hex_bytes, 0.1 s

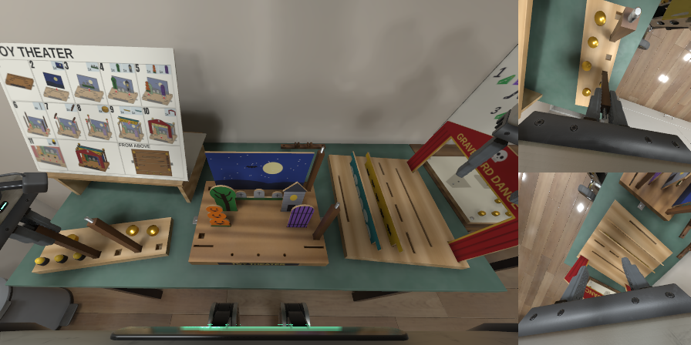R 367 245 173, 0 100 -1, -70 0 71, 60. L -407 362 131, 0 100 0, 14 0 -99, 13. Base. Head 0 52. Camera 527, 0 79 61, 100 0 0

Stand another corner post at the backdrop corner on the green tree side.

80080080080080080073C7FF8037C6800800800FFD800800800800800
